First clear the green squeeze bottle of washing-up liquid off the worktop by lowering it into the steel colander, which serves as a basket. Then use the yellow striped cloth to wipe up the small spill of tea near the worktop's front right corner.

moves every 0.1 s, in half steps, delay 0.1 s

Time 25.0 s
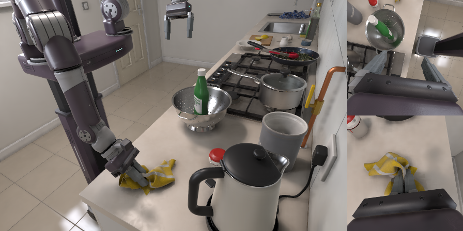C534 R471634361562574475463500407008e420526391 L501558481491591460412512547094e460454513

R480502552
R462502525
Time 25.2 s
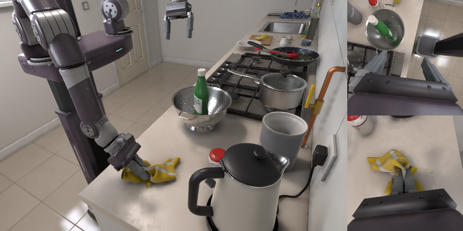C534 R471634366562574475463500407008e421525394 L501558481491591460412512547094e460454513

R450502495
R450502472
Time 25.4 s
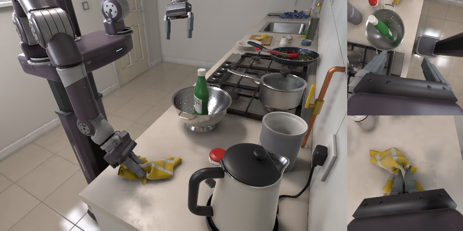C534 R466634368563574476464500407008e420525395 L501558482491591460412512547094e460454513

R456502458
R466504451
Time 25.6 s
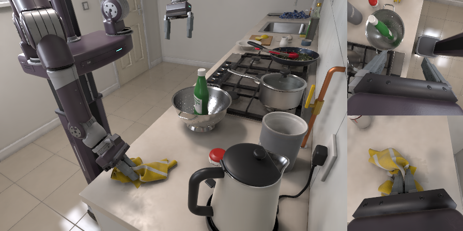C534 R462634364563574476464500407008e416524392 L501558482491591460412512547094e460454513

R474504445
R491504447
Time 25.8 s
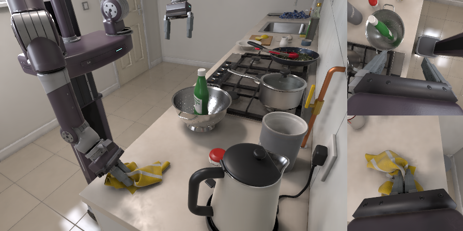C534 R459634360563574476464501407008e413525388 L501558481491591460412512547094e460454513

R511502452
R527502484
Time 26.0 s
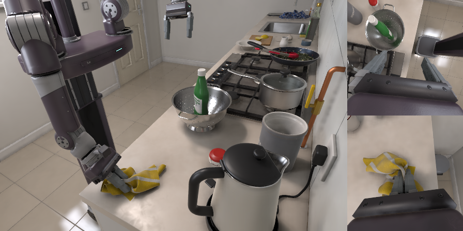C534 R458634353563574476464501407008e411526385 L501558482491591460412512547094e460454513

R539502519
R540502544500498500500
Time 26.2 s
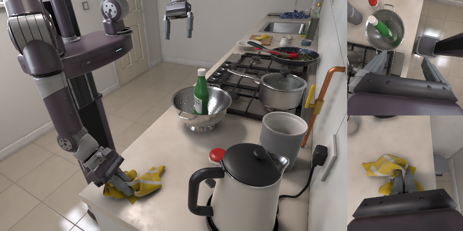C534 R462634352562574476464500407008e413526384 L501558481491591460412512547094e460454513

R537502557
R534502568500494500500
